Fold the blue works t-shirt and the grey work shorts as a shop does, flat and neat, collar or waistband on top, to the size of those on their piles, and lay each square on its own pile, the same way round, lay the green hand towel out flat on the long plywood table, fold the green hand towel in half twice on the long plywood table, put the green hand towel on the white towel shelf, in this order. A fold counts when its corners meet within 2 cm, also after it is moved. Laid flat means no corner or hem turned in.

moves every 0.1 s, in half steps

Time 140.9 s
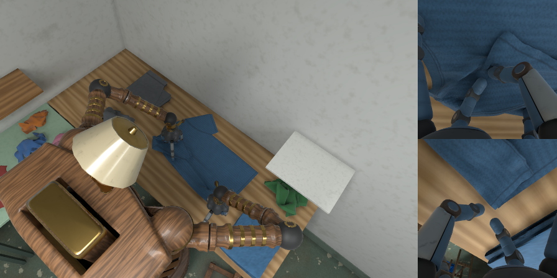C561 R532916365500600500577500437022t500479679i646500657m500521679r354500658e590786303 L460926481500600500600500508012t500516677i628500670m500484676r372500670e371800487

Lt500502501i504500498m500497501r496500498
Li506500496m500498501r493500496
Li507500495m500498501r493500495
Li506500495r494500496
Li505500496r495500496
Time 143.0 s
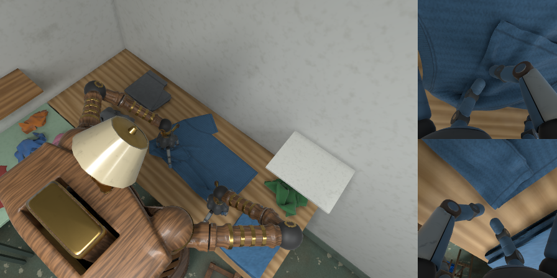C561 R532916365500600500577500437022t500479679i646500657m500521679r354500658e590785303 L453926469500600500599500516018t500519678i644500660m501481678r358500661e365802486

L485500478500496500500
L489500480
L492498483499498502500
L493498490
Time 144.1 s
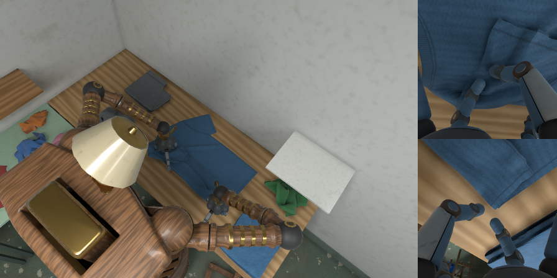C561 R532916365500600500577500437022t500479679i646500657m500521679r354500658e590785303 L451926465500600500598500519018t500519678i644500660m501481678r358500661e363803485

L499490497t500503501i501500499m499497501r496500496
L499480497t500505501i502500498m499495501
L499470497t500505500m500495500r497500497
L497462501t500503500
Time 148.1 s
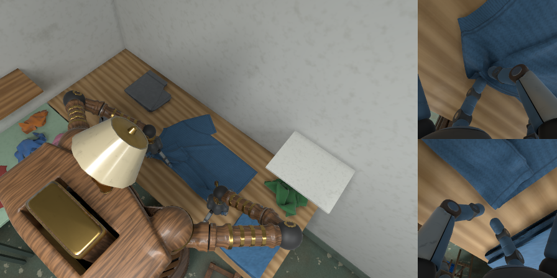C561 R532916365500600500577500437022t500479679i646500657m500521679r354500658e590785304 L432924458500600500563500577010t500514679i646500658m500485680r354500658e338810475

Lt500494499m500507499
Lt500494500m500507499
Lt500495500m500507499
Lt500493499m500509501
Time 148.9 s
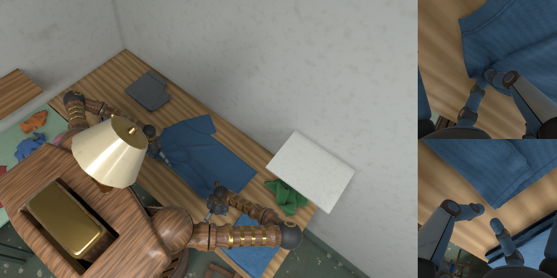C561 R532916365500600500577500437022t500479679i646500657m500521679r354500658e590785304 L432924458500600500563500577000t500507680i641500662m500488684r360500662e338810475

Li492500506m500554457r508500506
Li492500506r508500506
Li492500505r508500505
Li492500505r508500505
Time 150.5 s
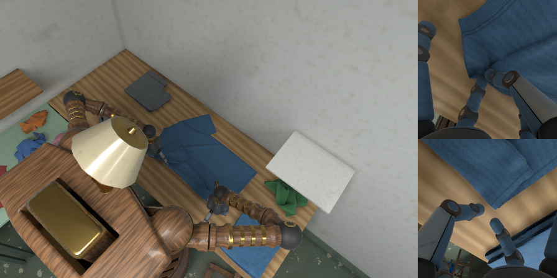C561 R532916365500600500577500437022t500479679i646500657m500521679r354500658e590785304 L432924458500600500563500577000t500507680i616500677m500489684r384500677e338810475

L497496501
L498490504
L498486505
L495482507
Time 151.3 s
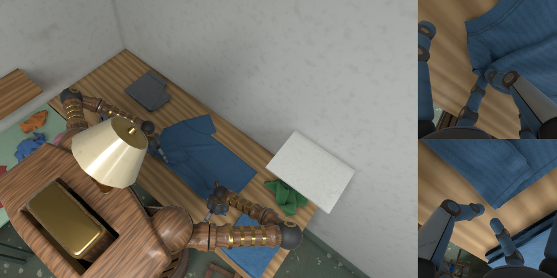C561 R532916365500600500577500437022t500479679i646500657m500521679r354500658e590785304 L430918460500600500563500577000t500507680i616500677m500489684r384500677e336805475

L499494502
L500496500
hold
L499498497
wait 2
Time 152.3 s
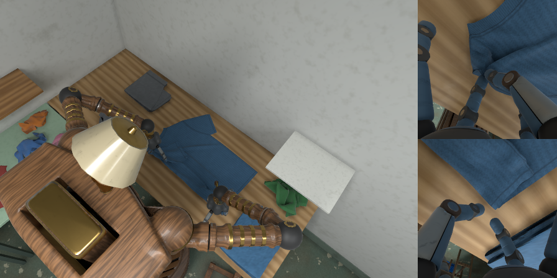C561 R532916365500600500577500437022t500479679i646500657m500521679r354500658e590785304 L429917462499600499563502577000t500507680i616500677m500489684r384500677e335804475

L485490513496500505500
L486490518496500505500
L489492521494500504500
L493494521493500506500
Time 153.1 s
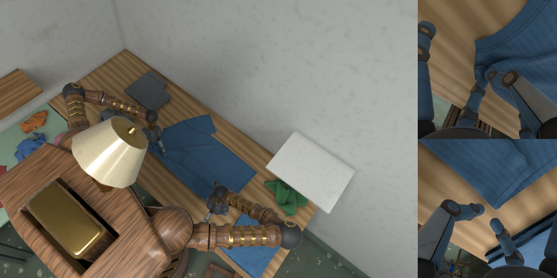C561 R532916365500600500577500437022t500479679i646500657m500521679r354500658e590785304 L428916471490599488563516576000t500506680i616500677m500489684r384500677e340799478

L514514513495500507500
L514516508497500503500
L512514503497500501500
L509512500499500502500
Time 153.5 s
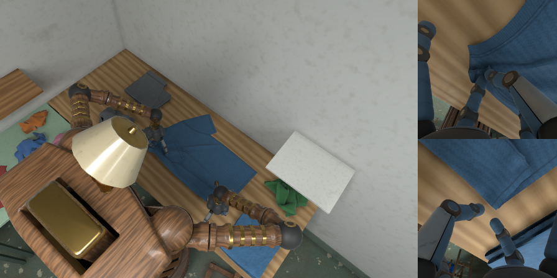C561 R532916365500600500577500437022t500479679i646500657m500521679r354500658e590785304 L431920473487598485562520576000t500506680i616500677m500489684r384500677e346802480

L504508500499500502500
L503504499
hold
hold
hold
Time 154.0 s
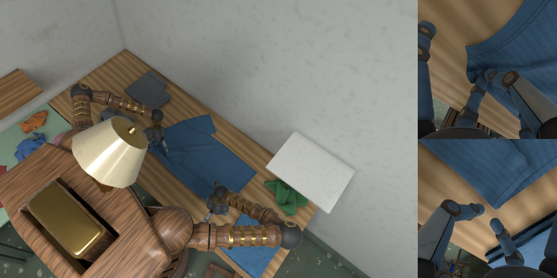C561 R532916365500600500577500437022t500479679i646500657m500521679r354500658e590785303 L431921473487598484562521576000t500506680i616500677m500489684r384500677e348803481

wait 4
L499500497
L497502497503500497500
L494504493507500494500
L493506490510500493500
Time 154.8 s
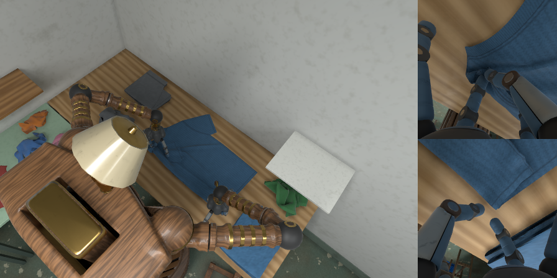C561 R532916365500600500577500437022t500479679i646500657m500521679r354500658e590785304 L431921472489598487562518576000t500506680i616500677m500489684r384500677e346803480

L492508488511500490500
L490510487515500487500
L490510487514500489500
L491508490510500491500
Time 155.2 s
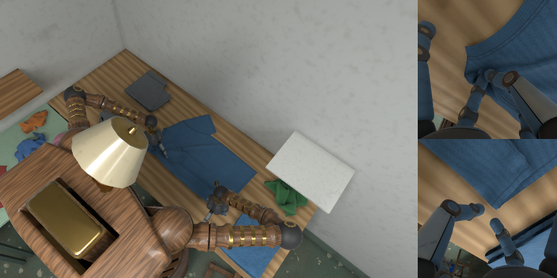C561 R532916365500600500577500437022t500479679i646500657m500521679r354500658e590785303 L429924470497600496563505577000t500506680i616500677m500489684r384500677e339805477

L494506493507500494500
L498504495504500495500
hold
hold
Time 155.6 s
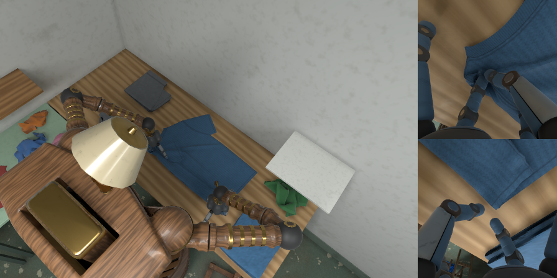C561 R532916365500600500577500437022t500479679i646500657m500521679r354500658e590785304 L429924470500600500563500577000t500506680i616500677m500489684r384500677e337806475

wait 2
Lt500472479i502500499m500548463r497500499
Lt500495491i514500492m500521483r486500492
Lt500521499i521500488m500487494r477500486
Lt500530501i521500487m500472499r480500487
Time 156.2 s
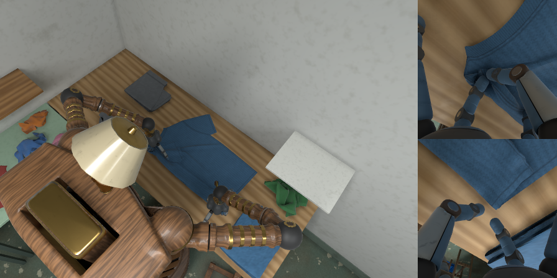C561 R532916365500600500577500437022t500479679i646500657m500521679r354500658e590786304 L429925470500600500563500577011t500518677i632500668m500488677r367500668e337806475

Lt500530502i517500487m501467498r483500487
Lt500515500i510500491m500479500r490500492
Lt500503500i506500495m500491499
L499498497m500499501
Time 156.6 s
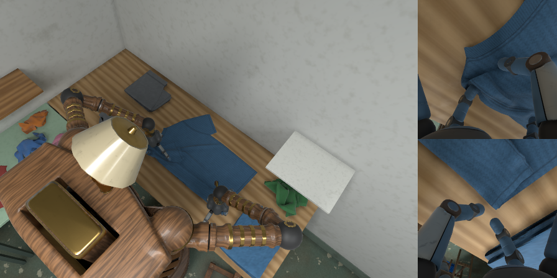C561 R532916365500600500577500437022t500479679i646500657m500521679r354500658e590785304 L429925470500600500563500577059t500539679i646500657m500461678r354500657e337806475

Lm500501501
hold
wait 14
L501496498
L500490500
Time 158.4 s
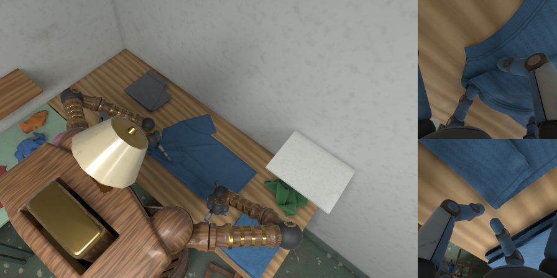C561 R532916365500600500577500437022t500479679i646500657m500521679r354500658e590785304 L429925470500600500563500577057t500538679i646500658m500462679r354500657e337806475

L502480501
L505468502
L515458506
L526452509
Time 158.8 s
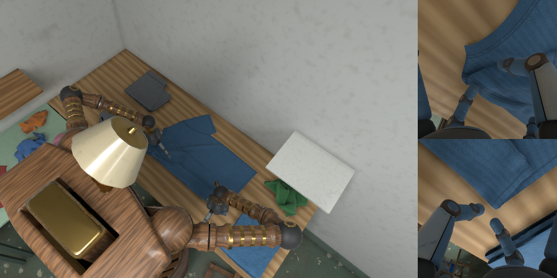C561 R532916365500600500577500437022t500479679i646500657m500521679r354500658e590785304 L431918471500600500563500577057t500538679i646500658m500462679r354500657e337802476

L538454512
L550462515
L560470518e552500521
L566476518
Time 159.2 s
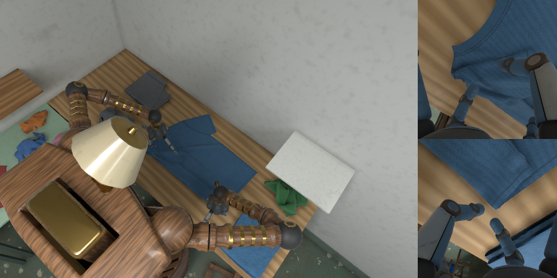C561 R532916365500600500577500437022t500479679i646500657m500521679r354500658e590786304 L441910475500600500563500577057t500538679i646500658m500462679r354500657e345799481

L563480517
L553484514
L539490511
L525494507
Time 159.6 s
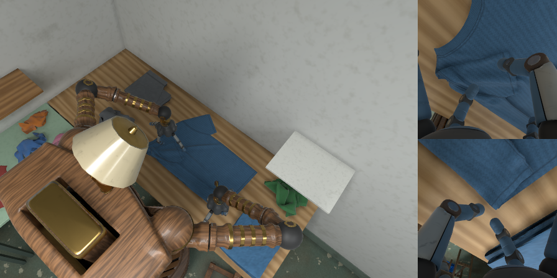C561 R532916365500600500577500437022t500479679i646500657m500521679r354500658e590785304 L453907478500600499563501577057t500538679i646500658m500462679r354500657e356799484

L512496503
hold
hold
L497500497500504500500t500497500m500503500
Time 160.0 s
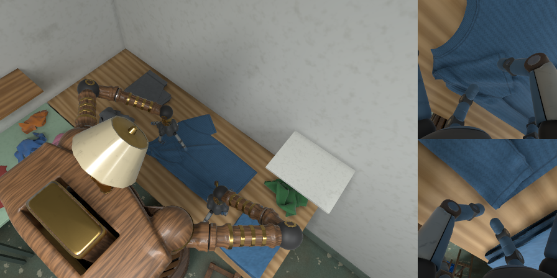C561 R532916365500600500577500437022t500479679i646500657m500521679r354500658e590785303 L455906479500600500563500577057t500538679i646500658m500462679r354500657e358799485

L495500496500508500500t500495500m500509500
L492498494500512500500t500495500m500505500
L489498491500520500500t500495500m500506500
L484500486501528498500t500495500m500505500
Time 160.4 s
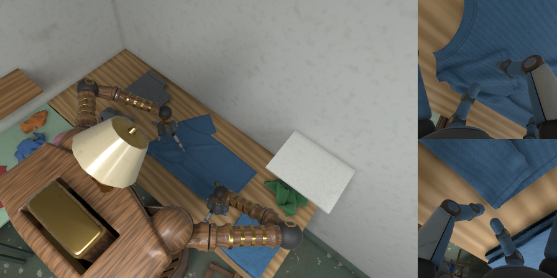C561 R532916365500600500577500437022t500479679i646500657m500521679r354500658e590785303 L454906478500600500571501570044t500532679i646500658m500468679r354500657e357797485

L480500485501532498500t500497499m500506498r501500501
L479500484500534500500t500488495i497500503m500517492r504500504
L479502484500536500500t500497499i499500500m500504498r501500500
L479502484500536500500t500494498i497500502m500508497r502500502
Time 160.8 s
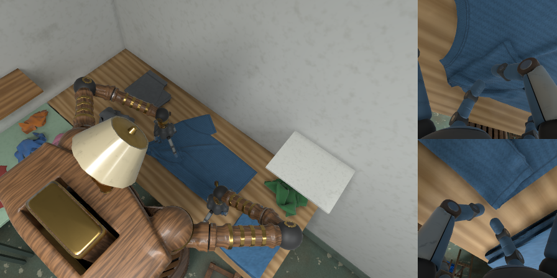C561 R532916365500600500577500437022t500479679i646500657m500521679r354500658e590785303 L449907475500600500587500549023t500523676i644500659m500481675r357500660e354794484

L479502482500536500500t500505503i502500498m500492504r496500496
L479504482500536500500r495500496
L479504482500534500500
L479502484500534500500
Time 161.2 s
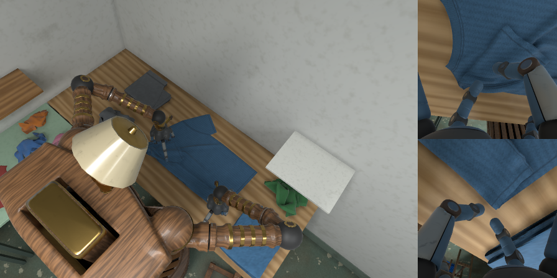C561 R532916365500600500577500437022t500479679i646500657m500521679r354500658e590785303 L445908471500600500597500523034t500527679i646500658m500474678r355500658e352791484

L479504482499536502500r499500499
L479504482499536502500
L478504481500534500500
L478504481500534500500
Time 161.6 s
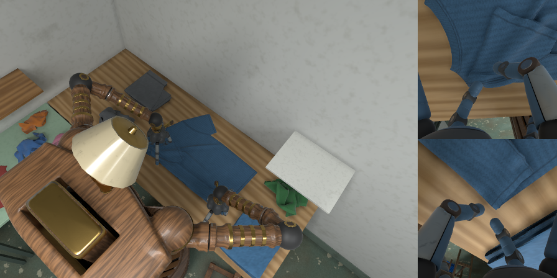C561 R532916365500600500577500437022t500479679i646500657m500521679r354500658e590785304 L441909467500600500600500495035t500528679i646500657m500473678r354500657e351787484

L478506481500536500500
L480506480500536500500
L478506480500536500500
L477506479500536500500
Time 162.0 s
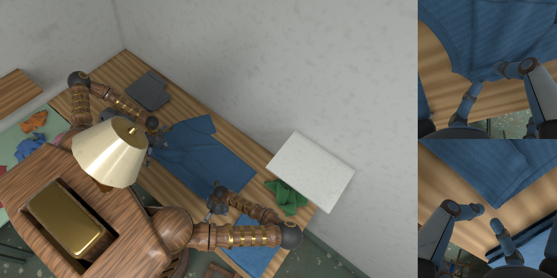C561 R532916365500600500577500437022t500479679i646500657m500521679r354500658e590785304 L436911463500600500594500467035t500528679i646500657m500473678r354500657e351784484

L474508475500534500500
L476510476500534500500
L477512479500536500500
L481516483500536500500
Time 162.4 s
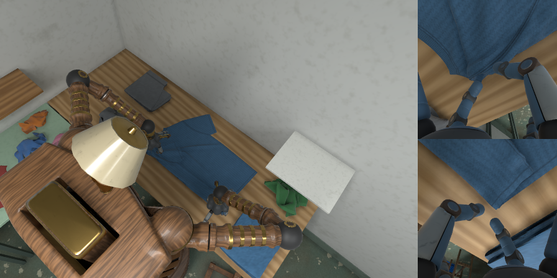C561 R532916365500600500577500437022t500479679i646500657m500521679r354500658e590785304 L431913459500600501582500442035t500528679i646500657m500473678r354500657e350781484

L485520485499532502500
L490526489499520502500
L496532494
L497528497
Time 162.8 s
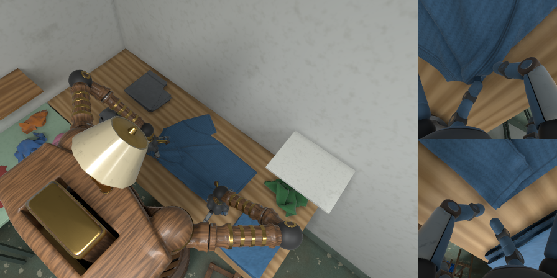C561 R532916365500600500577500437022t500479679i646500657m500521679r354500658e590786304 L429919456500600500571500430035t500528679i646500657m500473678r354500657e353784485

L499518497
hold
hold
hold
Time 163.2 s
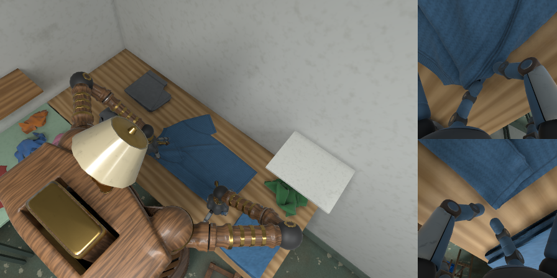C561 R532916365500600500577500437022t500479679i646500657m500521679r354500658e590785304 L429922456500600500572500430035t500528679i646500657m500473678r354500657e353786485

L500500500e491516496
L501500503e481522494
L507500505500502500500e489524495
L509500510e499518497
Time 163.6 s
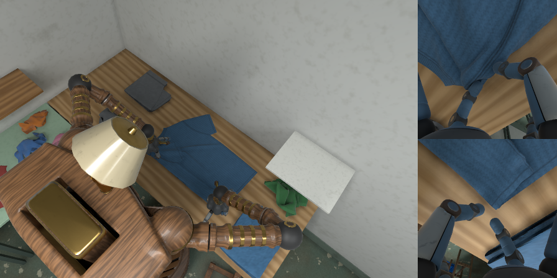C561 R532916365500600500577500437022t500479679i646500657m500521679r354500658e590786303 L429922457500600500571500430035t500528679i646500657m500473678r354500657e350790484

L514500513500504500500e504508502
L520500515501504498500e515502505
L521502518501504498500
L519502517500504500500
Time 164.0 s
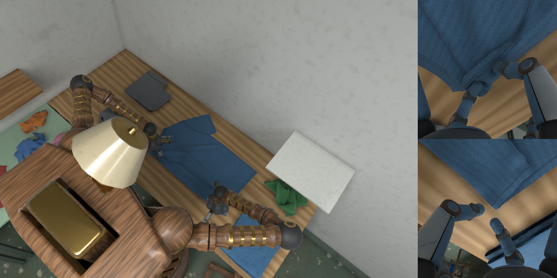C561 R532916365500600500577500437022t500479679i646500657m500521679r354500658e590786303 L433922461500600500569500428035t500528679i646500657m500473678r354500657e352790484

L520502515500504500500
L520500515500506500500
L520500515500506500500
L520502513501508498500
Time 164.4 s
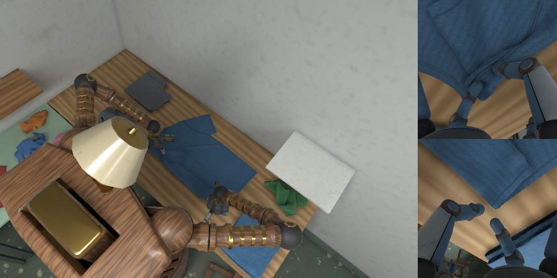C561 R532916365500600500577500437022t500479679i646500657m500521679r354500658e590786303 L438923465500600500566500425035t500528679i646500657m500473678r354500657e357790486

L522502510501508498500
L524502510502506501500
L524502510500506500500
L525502509500508500500
